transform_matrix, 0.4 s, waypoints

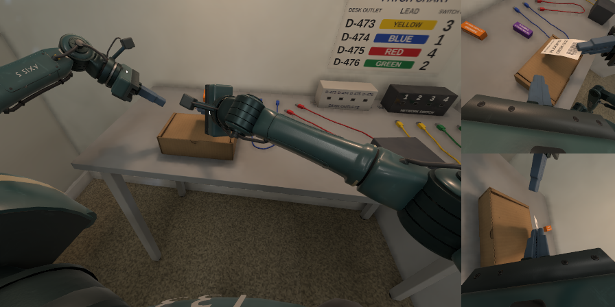R 508 329 147, 49 80 -35, 40 15 90, 0. L 498 465 140, 52 -53 -67, -70 -71 2, 0. Base. Camera 105 39 412, 67 34 -65, 46 -89 0
right matrix: -0.777 0.398 0.488 0.508 0.581 0.153 0.799 0.329 0.243 0.905 -0.350 0.147; gripper: 0.000
left matrix: 0.488 -0.699 0.522 0.498 -0.461 -0.715 -0.526 0.465 0.741 0.016 -0.671 0.140; gripper: 0.000
base: 0.000 0.000 0.000

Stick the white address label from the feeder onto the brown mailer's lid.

right matrix: -0.776 0.397 0.491 0.506 0.583 0.152 0.798 0.346 0.242 0.905 -0.349 0.144
left matrix: 0.488 -0.699 0.523 0.498 -0.461 -0.715 -0.526 0.465 0.742 0.016 -0.671 0.139
